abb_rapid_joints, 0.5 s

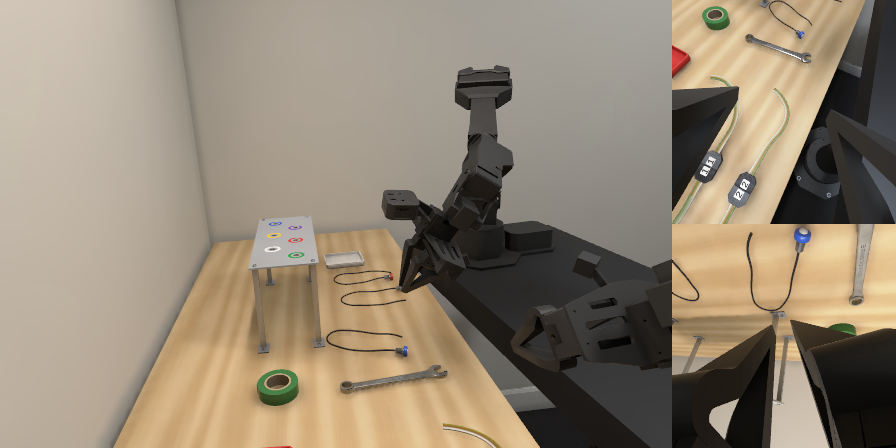R joints 61 17 98 -36 70 78, 358 -162 133, 48 -28 -83, 12 96 -25, 13. L joints 42 -7 126 59 28 93, 317 131 190, 22 -74 -64, -98 -18 -13, 66. Camera 589 467 443, -18 -94 -29, -98 21 -5
T_ROB_R: MoveAbsJ [61.2,16.9,98.1,-36.1,70.0,78.2], vmax, fine, tool0;
T_ROB_R: g_MoveTo 12.9;
T_ROB_L: MoveAbsJ [41.7,-7.3,126.1,59.1,28.2,92.8], vmax, fine, tool0;
T_ROB_L: g_MoveTo 66.0;

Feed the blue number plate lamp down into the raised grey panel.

T_ROB_R: MoveAbsJ [63.3,20.4,101.1,-38.7,65.2,95.3], vmax, fine, tool0;
T_ROB_R: g_MoveTo 35.8;
